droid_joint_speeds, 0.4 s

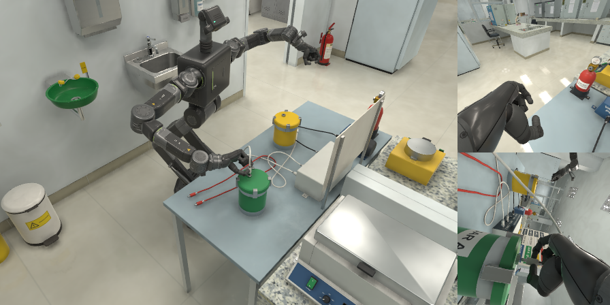R joints 59 92 -73 90 5 43 9, 497 -466 208, 93 7 -37, 1 98 21, 2, tips 16 34 106, 22 57 108, 6 46 62, -10 43 55, -22 42 50. L joints 67 81 -42 121 59 -84 99, 471 402 300, 43 -30 -85, -58 -82 0, 15, tips 17 -26 107, 17 -68 107, 6 -43 74, -10 -40 66, -21 -39 59. Torso joints 281. Base. Camera 871 -1375 1126, -36 68 -64, 88 47 0

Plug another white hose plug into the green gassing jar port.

[-0.03, -0.04, -0.03, -0.06, 0.08, 0.04, -0.04, 1.00, 0.001, 0.004, -0.002, 0.000, -0.002, -0.001, 0.000, 0.000, 0.003, 0.000, 0.000, 0.000, -0.001, 0.000, 0.003, 0.00, 0.00, 0.00, 0.00, 0.00, 0.00, 0.00, 0.84, 0.000, 0.000, 0.000, 0.000, 0.000, 0.000, 0.000, 0.000, 0.000, 0.000, 0.000, 0.000, 0.000, 0.000, 0.000, 0.000, 0.000, 0.000, 0.000]
